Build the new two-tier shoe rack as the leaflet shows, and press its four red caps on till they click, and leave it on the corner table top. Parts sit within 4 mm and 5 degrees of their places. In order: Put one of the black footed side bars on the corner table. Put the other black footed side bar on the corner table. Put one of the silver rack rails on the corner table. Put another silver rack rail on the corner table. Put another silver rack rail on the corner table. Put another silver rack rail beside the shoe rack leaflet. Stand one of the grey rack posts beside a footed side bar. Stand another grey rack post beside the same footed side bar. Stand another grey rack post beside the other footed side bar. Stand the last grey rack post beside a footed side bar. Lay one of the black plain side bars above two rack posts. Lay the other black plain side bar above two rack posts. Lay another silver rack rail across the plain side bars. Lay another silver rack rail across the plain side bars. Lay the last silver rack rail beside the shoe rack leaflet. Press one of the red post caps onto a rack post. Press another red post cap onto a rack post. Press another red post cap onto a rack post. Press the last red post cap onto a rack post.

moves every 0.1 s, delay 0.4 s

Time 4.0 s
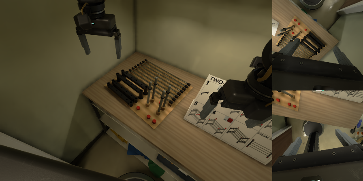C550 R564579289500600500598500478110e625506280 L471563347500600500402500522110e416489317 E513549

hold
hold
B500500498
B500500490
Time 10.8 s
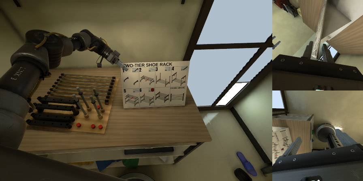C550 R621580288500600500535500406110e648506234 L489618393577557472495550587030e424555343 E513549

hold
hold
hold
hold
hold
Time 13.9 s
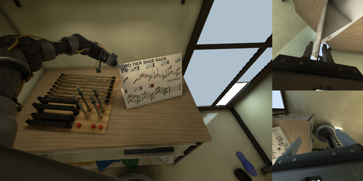C550 R621579288500600500535500406110e649506233 L487618393582557491475550583030e406556338 E513549

L462492497502503504500e484480493
L457506490504506509500
L451515485505508512500
L448519483506509513500
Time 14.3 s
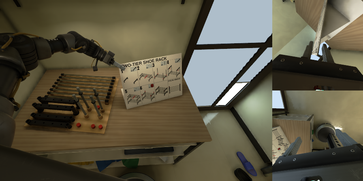C550 R621579288500600500535500406110e648506233 L480613393581557491474550583030e401551337 E513549

L446521483506509514500
L446522485506509514500e488491494
L446523486506509514500e489498494
L447523486506509514500e490502493
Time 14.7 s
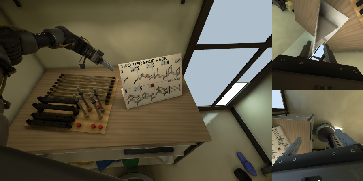C550 R621580288500600500535500406110e648506234 L461616389572568488476541588042e395543333 E513549

L446523486506509515500e487504493
L445522486506509515500e486506492
L445522485506510514500e483509491
L445524485506510514500e482511489
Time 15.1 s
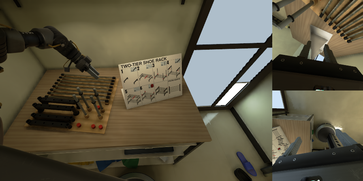C550 R621580288500600500535500406110e649506234 L439625383556581487480529594042e389542330 E513549

L446523486506509514500e482511487
L447523486506509515500e480509487
L446522486507509515500e479509483
L447522487506509514500
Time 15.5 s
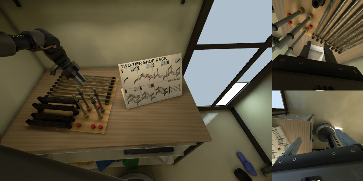C550 R621580288500600500535500406110e649506234 L416635377537592488489517598042e382545325 E513549

L448523487506509514500
L452522488506508513500e482512483
L463518490504505509500
L477513494502503505500
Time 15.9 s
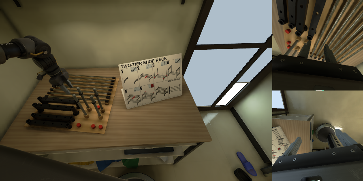C550 R621580288500600500535500406110e649506234 L393645371517598494499506600042e374549319 E513549

L490507498
hold
hold
hold
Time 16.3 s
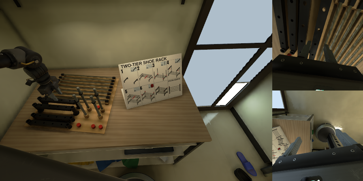C550 R622580288500600500535500406110e649506234 L376653367501600499509500600042e369553314 E513549

hold
L500511499
L501521499
L501524499
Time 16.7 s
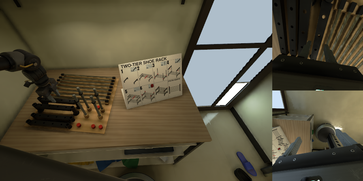C550 R621580288500600500535500406110e649506233 L374654366500600500509500600042e369554313 E513549

L501520500
L500512500
hold
hold
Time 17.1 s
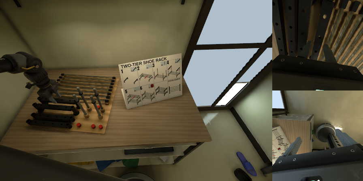C550 R621580288500600500535500406110e649506234 L374659366500600500509500600042e370556314 E513549

L500499499501500500460
L500500500501500500460
L500500500500500500460
L500500500500500500468
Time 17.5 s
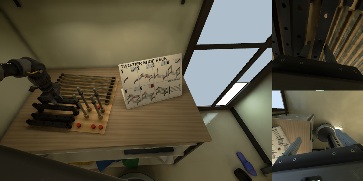C550 R621580288500600500535500406110e649506233 L374664366500600500509500600042e371559315 E513549

hold
hold
hold
hold
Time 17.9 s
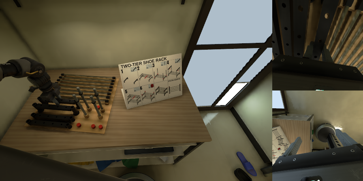C550 R621580288500600500535500406110e649506234 L374664366500600500509500600025e371559315 E513549

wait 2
L500494500
L503487501
L515478506
L528471511
L539469516
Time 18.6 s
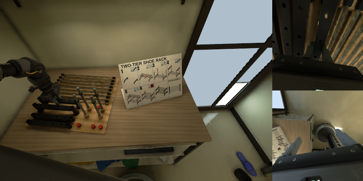C550 R621580288500600500535500406110e649506233 L374663366500600500509500600025e370558314 E513549

L545470518499501500500e519484520
L547474518499507500500e524483522
L548475518500514500500
L550477517500518500500
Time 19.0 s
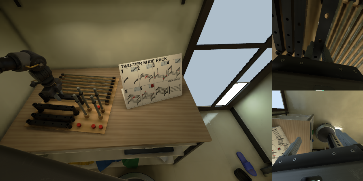C550 R622580288500600500535500406110e649506234 L384653370500600501509499600025e373553317 E513549

L551479515500519500500
L553481512500519500500
L554483508500520500500
L555485503500520500500
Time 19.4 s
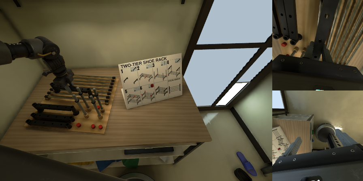C550 R621579288500600500535500406110e649506233 L404642377500600500526500597025e383547326 E513549

L554487497500519500500
L554489489500519499500e526489511
L552491481500519499500
L548494473500519500500
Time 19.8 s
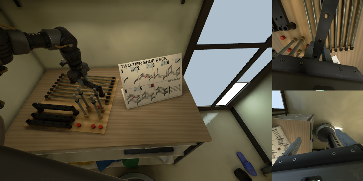C550 R621580288500600500535500406110e649506233 L424636381500600500549500587025e393544332 E513549

L544498466499519500500
L540502460499520500500
L535506456499520499500
L530512453500519499500e512502504
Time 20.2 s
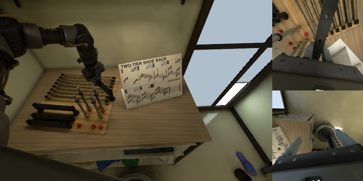C550 R621580288500600500535500406110e649506233 L446632376500600501571499570025e403540337 E513549

L525518453500519500500e514506505
L520527456499519500500
L516535462499519500500
L511542472500519500500
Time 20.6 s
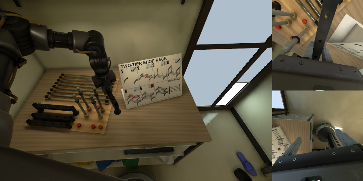C550 R621580288500600500535500406110e649506233 L464634356500600500590499544025e411540339 E513549

L507545481500517499500
L503537489500512499500
L501525495500506500500
L500512499
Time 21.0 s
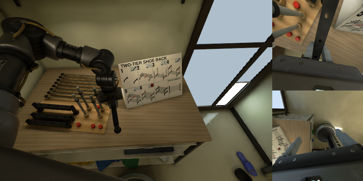C550 R621579288500600500535500406110e648506233 L471648340500600500599500517025e418548342 E513549

hold
hold
hold
hold
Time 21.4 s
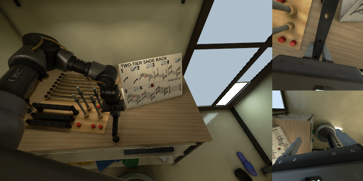C550 R621579288500600500535500406110e649506233 L472660337500600500600500506025e421557342 E513549

L500504500
L500508499
L500510499
L500508500
L500507500
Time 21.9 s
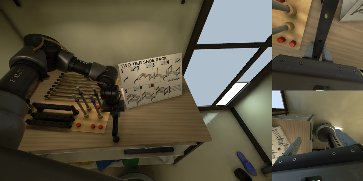C550 R621579288500600500535500406110e648506233 L472660338500600500600500506025e421558342 E513549

L500504500
L500502499
hold
hold
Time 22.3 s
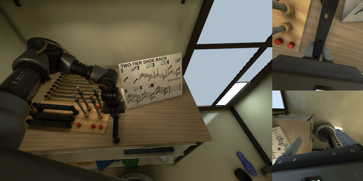C550 R621579288500600500535500406110e648506233 L472664337500600500600500506025e421560342 E513549

hold
L500500500500500499517
hold
hold
hold
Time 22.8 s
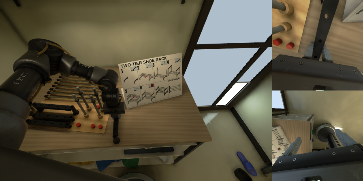C550 R621579288500600500535500406110e648506233 L472665337500600500600500506025e421561342 E513549

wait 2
L500494500
L500487500e502488501
L500479500
L499473500500499500500
